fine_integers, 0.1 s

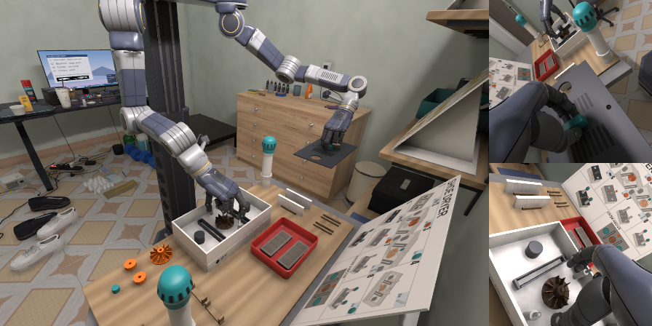R 480 -190 90, 0 0 -100, 87 50 -1, 74, tips 15 2 125, 24 91 126, 6 92 125, -10 40 66, -21 40 59. L 541 296 162, 0 0 -100, 0 100 0, 9, tips 15 -35 124, 24 -59 125, 6 -59 125, -10 -41 59, -20 -38 54. Base. Camera 864 -536 529, -59 65 -48, 73 69 4
48009,-18997,8961,-15741,-27163,73,7425,1462,216,12462,2421,9132,12566,616,9152,12540,-991,4037,6613,-2107,3955,5897,54093,29593,16233,-65,31390,-17,877,1531,-3534,12445,2403,-5923,12520,638,-5897,12535,-1013,-4093,5877,-2038,-3801,5417,0,0,0

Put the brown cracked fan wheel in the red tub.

48049,-19008,7812,-15773,-27149,64,6769,1462,566,12462,2321,8782,12566,616,8702,12540,-994,4044,6596,-2156,3963,5821,54113,29583,16288,-64,31393,-23,0,1698,-5433,11786,2241,-5034,12215,568,-4917,12062,-1044,-4125,5826,-2009,-3758,5441,13,-8,2
